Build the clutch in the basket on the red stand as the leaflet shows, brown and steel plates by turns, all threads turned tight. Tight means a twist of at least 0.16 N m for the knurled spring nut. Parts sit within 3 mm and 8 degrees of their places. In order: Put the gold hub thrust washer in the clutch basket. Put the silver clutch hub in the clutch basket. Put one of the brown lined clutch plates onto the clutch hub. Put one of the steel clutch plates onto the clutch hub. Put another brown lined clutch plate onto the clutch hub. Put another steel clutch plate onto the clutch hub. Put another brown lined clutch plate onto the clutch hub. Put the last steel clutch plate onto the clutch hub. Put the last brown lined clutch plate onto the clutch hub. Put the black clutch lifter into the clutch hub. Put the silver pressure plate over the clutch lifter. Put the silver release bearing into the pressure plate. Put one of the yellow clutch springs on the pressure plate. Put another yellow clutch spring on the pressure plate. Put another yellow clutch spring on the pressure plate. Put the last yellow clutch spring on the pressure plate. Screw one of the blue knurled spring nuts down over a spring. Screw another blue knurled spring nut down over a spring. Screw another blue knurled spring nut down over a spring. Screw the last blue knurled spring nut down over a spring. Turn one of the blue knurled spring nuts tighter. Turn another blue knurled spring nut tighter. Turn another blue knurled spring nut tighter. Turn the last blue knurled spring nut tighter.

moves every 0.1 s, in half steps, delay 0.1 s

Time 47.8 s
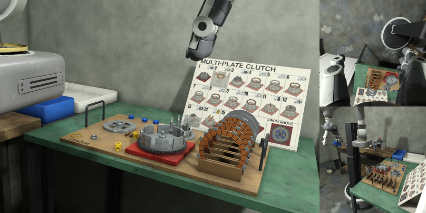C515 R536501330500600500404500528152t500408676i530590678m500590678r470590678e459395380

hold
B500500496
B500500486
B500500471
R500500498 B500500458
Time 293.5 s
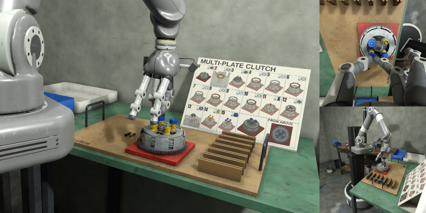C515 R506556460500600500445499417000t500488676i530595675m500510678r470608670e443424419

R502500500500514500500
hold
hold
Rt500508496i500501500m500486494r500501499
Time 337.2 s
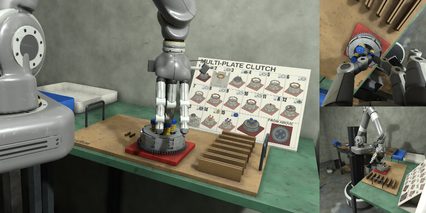C515 R511556446500600500497500400000t500487676i530606671m500510678r470595676e451419407

R498502502500606498500
R498502502500604498500
R500502502500570500500
R502502500500528500500
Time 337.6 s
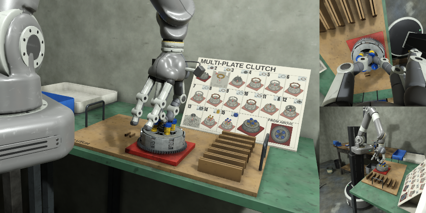C515 R511556446500600500426500433000t500487676i530606671m500510678r470595676e447420411

R502502500
hold
hold
R502500500t500508497i500505496m500488495r500505498
R502498500500496500500t500502499m500496498r500517491
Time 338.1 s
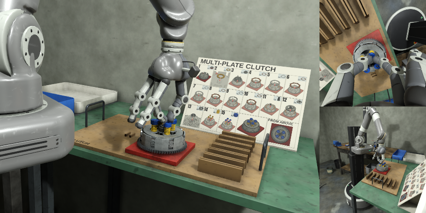C515 R511556446500600500418500442000t500487676i530606671m500510678r470595676e446421412

R502498500500462500500t500498500i500513491m500502500r500521487
R504498497500420500500t500497500m500504500r500519488
R504498497500398500500t500496500m500504500r500515489
R502500498500392500500t500498500r500510492
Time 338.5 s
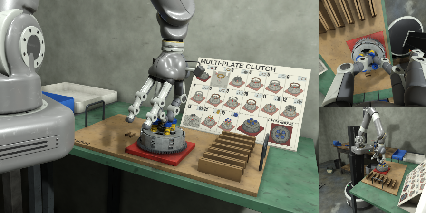C515 R511556446500600500447500415003t500486676i530615665m500512678r470617663e449420409

R502500500500394500500i500505496m500501500
R502500500500398500500i500505496
R504500501500398500500i500505496r500502498
R502500502500398502500i500505495
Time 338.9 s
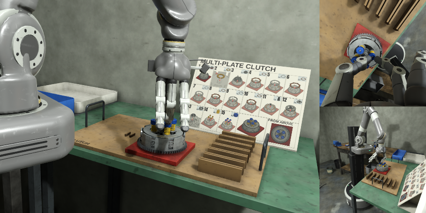C515 R512556446501600500515500401007t500484676i530620661m500514678r470623659e451419406

R502500502500398502500
R502500502500398500500r500503497
R502500502500398500500
R500500502500398500500
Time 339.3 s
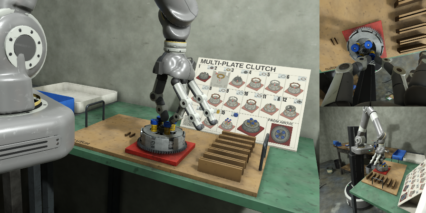C515 R513556446500600500581500441007t500484676i530624657m500514678r470622659e455419404

R500500502500400500500
R500500502500400500500
R500500502500398500500
R498500502500398500500
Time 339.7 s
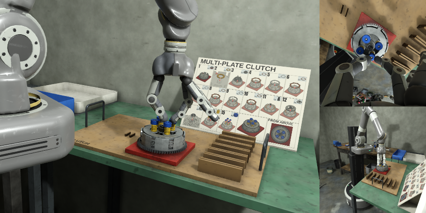C515 R513556447500600500597500524007t500484676i530625657m500514678r470622659e457419401

R498500502500398500500
R496500503500400500500
R496500503500400500500
R498500500500398500500
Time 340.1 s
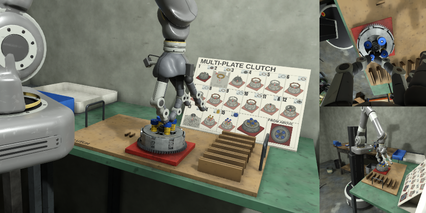C515 R512556447500600500560500580007t500484676i530625657m500514678r470622659e459419399

R498500500500398500500
R498500498498398500500
R496500499498400500500
R498500500500400500500
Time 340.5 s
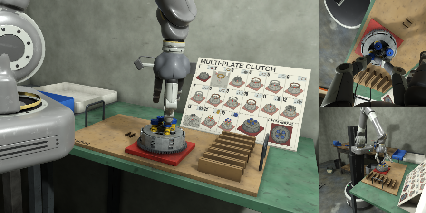C515 R512556448500600500485500599007t500484676i530625657m500514678r470622659e461418397

R498500498500398500500
R497500496500398500500
R498500498500400500500
R500500498500400500500e503500495
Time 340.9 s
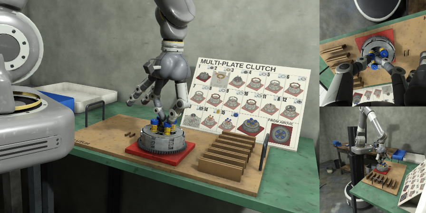C515 R511556447500600500420500560007t500484676i530625657m500514678r470622659e462418395

R499502496500398500500
R500502498500398500500
R502502498500412500500
R500504500500450500500
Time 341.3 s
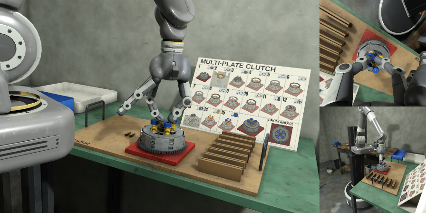C515 R511556447500600500401500486006t500484676i530625657m500514678r470622659e463418393

hold
R498502500
Rt500499501
Rt500504501m500495500r500502498
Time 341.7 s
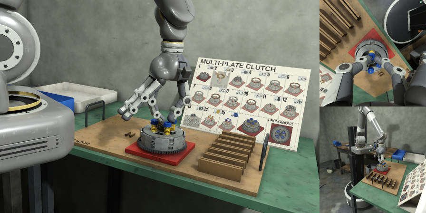C515 R511556446501600500406501465006t500485675i530625657m500514678r470622659e464418393

hold
Rt500505500m500495500
Rt500502499m500499499r500503497
Rt500505498i500498502m500493497r500502498
Rt500508496i500494505m500488494r500498501
R498504500498514502500t500510496i500493506m500484493r500494504
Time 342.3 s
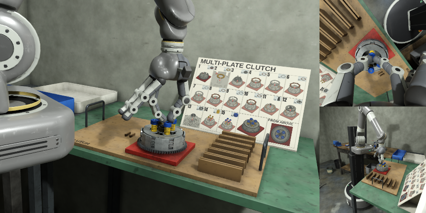C515 R511556447501600500406501465000t500488676i530624657m500511678r470621661e464418392

R498504500498552502500i500492506r500493505
R498504502500588502500i500492506r500495504
R498504502500602500500i500492506r500498501
R498504502500606500500i500492505
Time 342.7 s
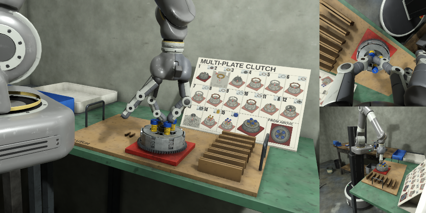C515 R511556447500600500400500499000t500488676i530616664m500510678r470609670e463418394

R498504502500606502500i500492505m500485493r500500499
R500504502500604502500i500492505
R500504502500604502500i500492505r500504497
R498504502500606500500i500492505r500505497
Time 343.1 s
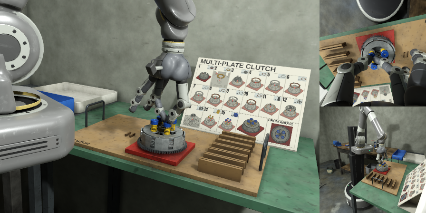C515 R512556447500600500436500577000t500488676i530605671m500510678r470603674e461419396

R500504502500606500500i500491504
R500504502500604502500
R500504502500604502500
R500504500502604500500
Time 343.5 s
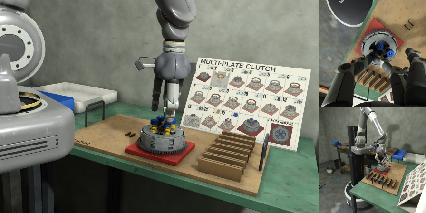C515 R512556447500600499499501600000t500487676i530596675m500510678r470607671e460419398

R500504500502604500500
R500504500500606500500
R500504502500606500500
R500504500502604500500
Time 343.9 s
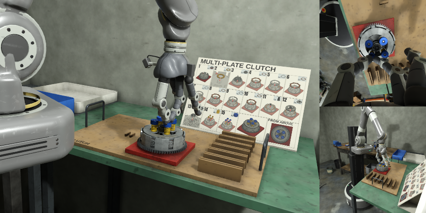C515 R513556447500600499570500572000t500488676i530595676m500510678r470608670e459419400

R500504500502604500500
R500504500500604500500
R498504500500604500500
R498504500500606498500
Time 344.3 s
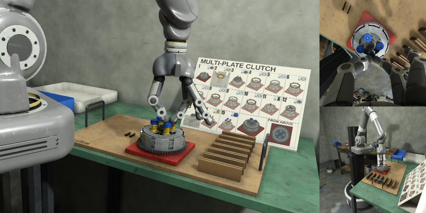C515 R513556446499600499600501493000t500488676i530595676m500510678r470608670e456419403

R498504500500606498500
R500504500502604498500
R500504500502604500500
R500504500500604500500e483504521
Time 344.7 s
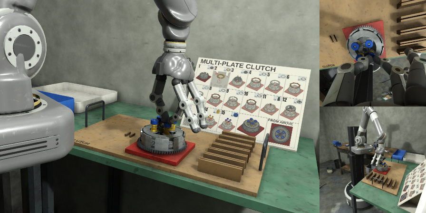C515 R512556446500600500565500424000t500488676i530595676m500510678r470608670e453419405

R498504502500608500500
R498502502500610498500
R498504500500610498500
R498504502500608500500
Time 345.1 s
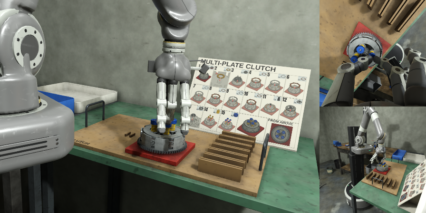C515 R511556446500600500501500400000t500488676i530595676m500511678r470608670e450420408

R498502502500608500500
R498502502500608500500
R500502500500578500500
R500502500500534500500
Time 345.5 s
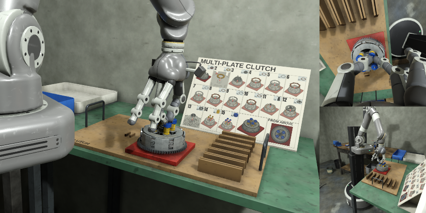C515 R511556446500600500428500430000t500488676i530595676m500511678r470608670e446421412

hold
hold
Rt500509496
R502498500500494500500t500505498i500509496m500490496r500505496
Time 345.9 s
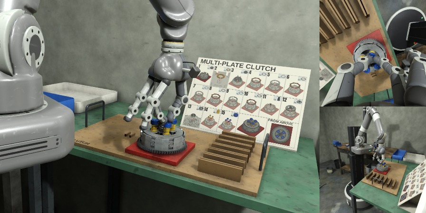C515 R511556446500600500419500442000t500488676i530595676m500511678r470608670e445421413

R502498498500454500500t500500499i500523487m500498498r500510493
R504500497500414500500t500497500i500522487m500503500r500517487
R504500497500396500500t500496500i500516489r500517486
R504500499500396500500i500512491m500504501r500511490
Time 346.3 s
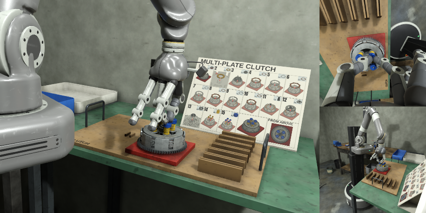C515 R511556446500600500452500412001t500487675i530615664m500511678r470617664e447420411

R502500500500396500500m500502500r500505496
R502500500500396500500r500504496
R502500500500396500500r500504496
R502500502500396500500r500502498
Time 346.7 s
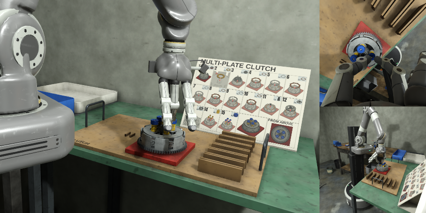C515 R512556446500600500529500404007t500484676i530624657m500514678r470624658e451419407

R502500502500396500500
R502500502500396500500
R502500502500398500500
R502500502500398500500
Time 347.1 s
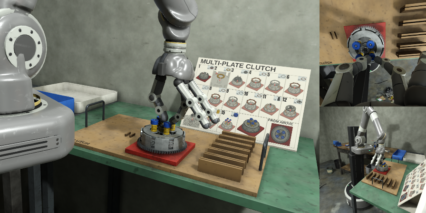C515 R513556446500600500593500463007t500484676i530625657m500514678r470625656e455419404

R501500504500396500500
R499500504500396500500
R498500502500396500500
R498500500500396500500
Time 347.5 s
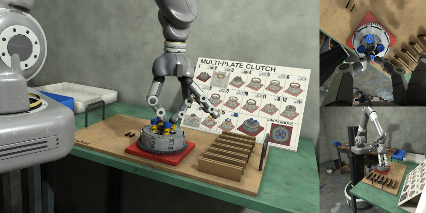C515 R513556447500600500591500541007t500484676i530625657m500514678r470625656e457419401

R498500502498398500500
R498502502498398500500
R498504502500396500500
R498504500500412500500
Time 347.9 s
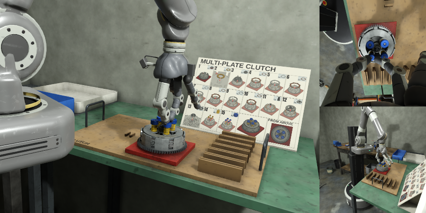C515 R512556448500600500544500590007t500484676i530625657m500514678r470625656e459419400

R500504498500454500500
hold
hold
Rt500501501m500498501
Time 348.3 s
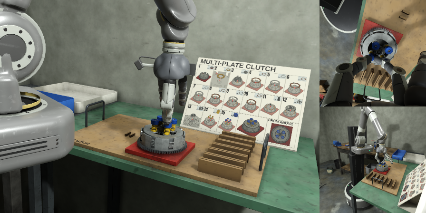C515 R512556448500600500514500599006t500485675i530625657m500514678r470625656e460419399

Rt500504500m500496500
Rm500495500
Rt500504500m500494499
R502504502500504500500t500504500m500496500
R502504502500536500500t500502499m500496498r500499501
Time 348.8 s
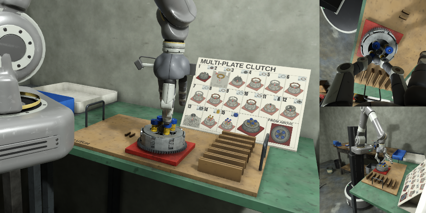C515 R512556447500600500514500599000t500487676i530625657m500510678r470625656e460419399

R502504502502578500500t500515493i500496503m500477488r500495505
R504504499502602500500t500526485i500493506m500461474r500493506
R504504497500606500500t500532480i500493506m500453465r500493506
R504504497500606500500i500492506r500492506
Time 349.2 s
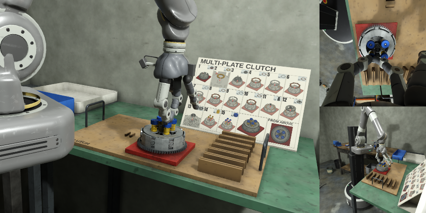C515 R512556447500600500558500581000t500487676i530621660m500509678r470622660e459419400

R502504498500606500500i500492506r500492506
R501504496500608500500i500492506r500492506
R499504496500608500500i500492505r500492505
R499504496500606500500i500492505r500492505
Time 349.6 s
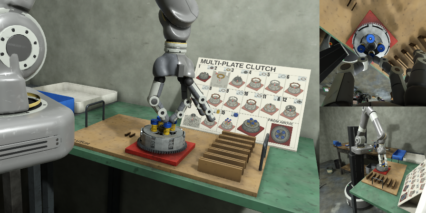C515 R513556447500600500599500516000t500487676i530612667m500509678r470613667e457419402

R498504498500608500500i500492505r500492505
R498504498500608500500i500492505r500492505
R498504498500608500500e481502519
R496504499500606500500
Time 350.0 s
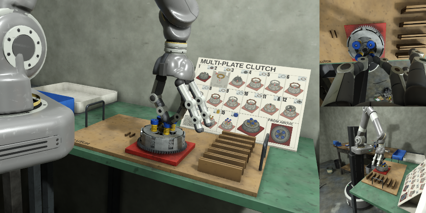C515 R513556446500600500580500440000t500487676i530603673m500509678r470603673e455419404

R496504499500608500500
R496504501500608500500
R496504501500608500500
R496504503500602500500
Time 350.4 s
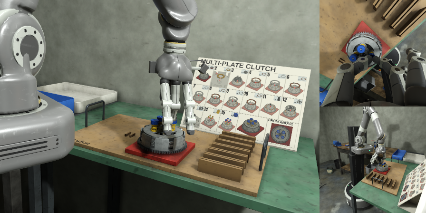C515 R512556446500600500515500401000t500487676i530599675m500509678r470600675e451420408

R496504503500564500500
R498504502500526500500
hold
hold
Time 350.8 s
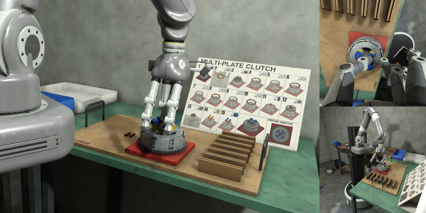C515 R512556445500600500468500405000t500487676i530599675m500509678r470600675e449420410

R498502502t500532481i500500499m500453466
R498500502500502500500t500524487i500507496m500463477r500506496
R498494502500498500500t500509495i500515491m500485492r500513492
R499488504500492500500t500498500i500516490m500503499r500522484
R499488504502470500500t500496500i500514490m500505500r500520486
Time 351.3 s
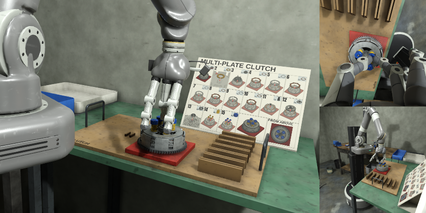C515 R511556446500600499470499405000t500487676i530609669m500509678r470608670e448420410

R499492504502444500500i500511491m500506500
R497498507500418500500i500510492m500504501r500506495
R498502511500400500500
R495500509500394500500
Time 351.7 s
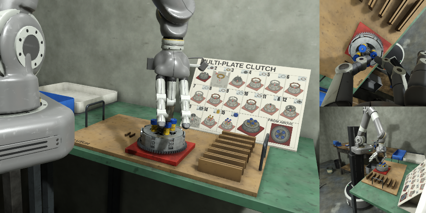C515 R511555447500600500520500402007t500484676i530623659m500514678r470624658e449419407

R495500509500394500500
R495500509498394500500
R495500509498396502500
R497500509500396502500
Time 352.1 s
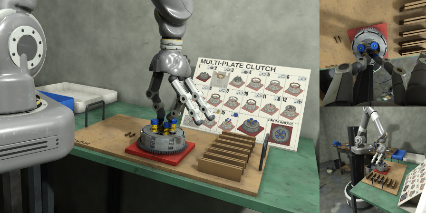C515 R510555449500600499585499447008t500483676i530625657m500514678r470624657e452419405

R497500509500398500500
R497500509500398500500
R495500509500398500500
R497500509500398500500
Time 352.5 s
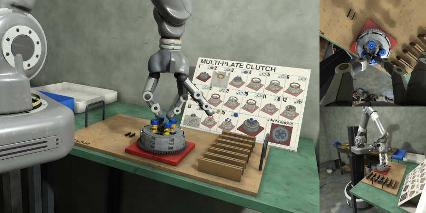C515 R509555451500600500597500523008t500483676i530625657m500514678r470624657e455419403

R495500509500398502500
R495500509500396502500
R497500509500396500500
R497500509500398500500
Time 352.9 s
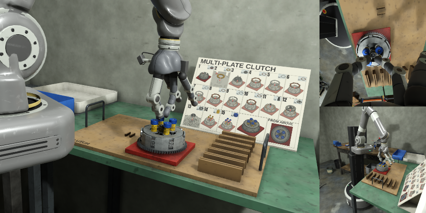C515 R508554454500600500543500590008t500483676i530625657m500514678r470624657e458419401

R495500509500398500500
R497502509500398500500
R497500509500398500500
R497500509500396500500
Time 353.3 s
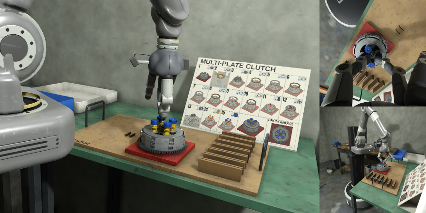C515 R508555455500600500476500597008t500483676i530625657m500514678r470624657e459419400

R495500509500396500500
R495500509500398500500
R498500511500398500500
R498500511500398500500
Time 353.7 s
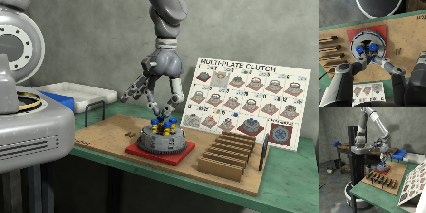C515 R507555457500600500414500551008t500483676i530625657m500514678r470624657e462419399

R497500509500400500500
R497500507500406500500
R497500507500426502500e504502501
R497502505500450500500
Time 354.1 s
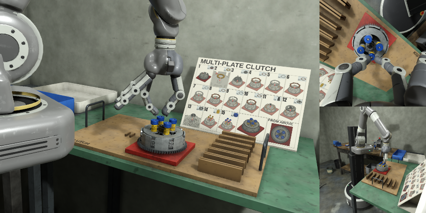C515 R506555459500600500402500480008t500483676i530625657m500514678r470624657e465420398

R496508503500474500500
R500514500500492500500
R502510500
hold
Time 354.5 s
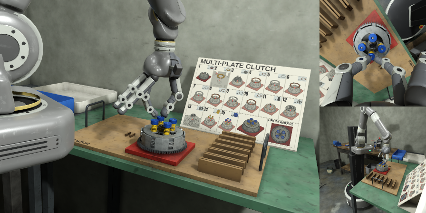C515 R506556460500600500407500463007t500484675i530625657m500514678r470624657e466421399

Rt500499501
hold
Rt500503501m500495500
Rt500503501
Rt500504501m500495500
Rt500505500m500495500
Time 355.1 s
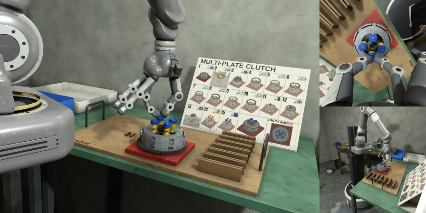C515 R506556460501600500407501463003t500486676i530625657m500511678r470624657e465421399

Rt500501499m500498499
Rt500515493i500498502m500477489r500496503
Rt500526486i500494505m500461475r500493506
Rt500534480i500491508m500451464r500492506
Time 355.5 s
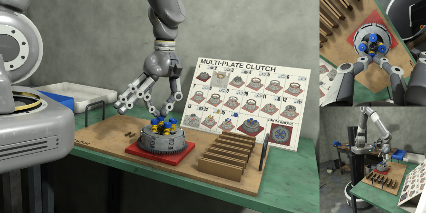C515 R506556460501600500407501463000t500487676i530624658m500510678r470622659e465421399

R500504498500510500500i500492507r500492506
R500504500500548502500i500492506r500492506
R498504502500588502500i500492506r500492505
R498506502498604500500i500494504r500492505
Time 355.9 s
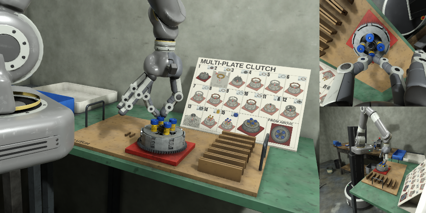C515 R506556460500600501401500487000t500488676i530613667m500510678r470613666e465420399

R498504502498606500500i500498501r500492505
R500504502500606502500r500492505
R500504502500606502500i500502499r500492505
R500504502500606500500r500491504
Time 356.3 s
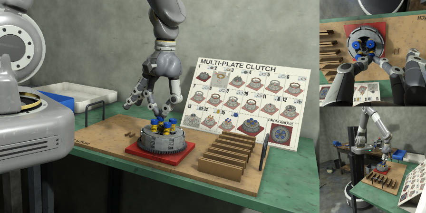C515 R506556461500600500421500561000t500488676i530604673m500510678r470603672e463421402

R500506502500606500500
R502504500500606500500r500495502
R502504500500606502500
R502504500500606502500
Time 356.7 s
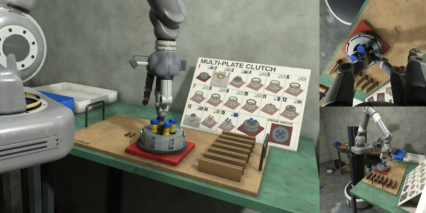C515 R507556461501600500488500599000t500488676i530607671m500510678r470595675e460421405

R502504500500606500500
R502504498500608500500
R502504498502606500500
R502504498500606500500
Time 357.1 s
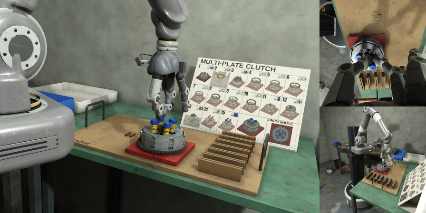C515 R507556461500600500563500578000t500488676i530607671m500510678r470595676e458421407

R502504498500608500500
R502504498500608500500
R499504496500606500500
R499504496500608500500
